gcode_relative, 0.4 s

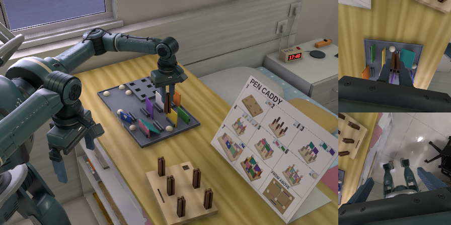R 351 -27 332, 0 0 -100, 0 -100 0, 110. L 368 513 167, 0 0 -100, -69 -72 0, 20. Base. Camera 799 -563 980, -29 74 -60, 93 37 1

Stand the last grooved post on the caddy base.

T2 G91 G1 X59.4 Y-71.6 Z-0.8 A0.1 B0.2 C-2.0 S0.0
